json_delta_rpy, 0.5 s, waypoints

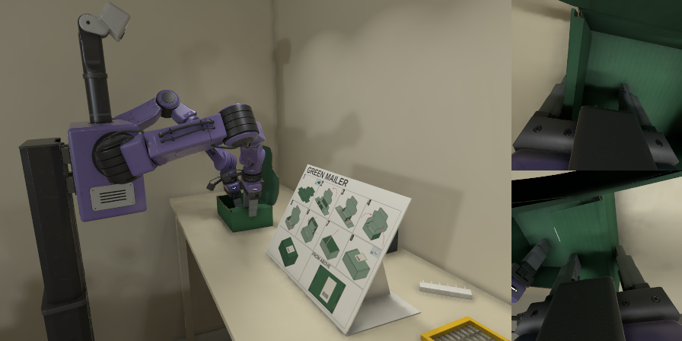R 508 -20 75, 4 27 -96, -14 -95 -27, 56. L 534 164 19, 20 2 -98, -13 -99 -5, 71. Base. Camera -21 -1144 476, 44 88 -21, 89 -45 -4

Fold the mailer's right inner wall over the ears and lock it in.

{"right": {"position": {"x": 0.6, "y": -7.4, "z": -41.0}, "rotation": {"roll": -16.0, "pitch": -2.3, "yaw": -0.4}, "grip": 0.47}, "left": {"position": {"x": -0.8, "y": 0.1, "z": -10.8}, "rotation": {"roll": 1.3, "pitch": 0.1, "yaw": -0.1}, "grip": 0.77}}
